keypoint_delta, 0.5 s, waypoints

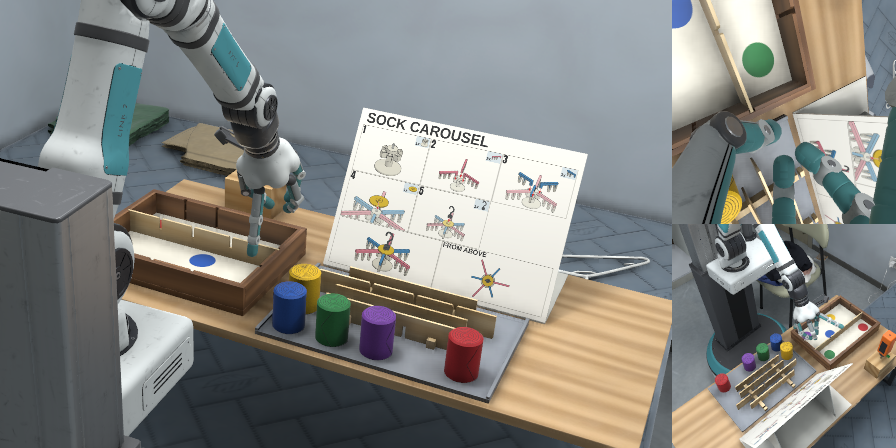R -54 772 1584, 19 88 44, 98 -17 -9, 19, tips 0 -17 147, 113 -37 129, 10 14 147, -10 14 147, -113 -37 129. Camera 1257, 3 46 89, 100 -6 0

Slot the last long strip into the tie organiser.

R555496470521491514509506478t500500500i500500501m500500500r500500500l500500501
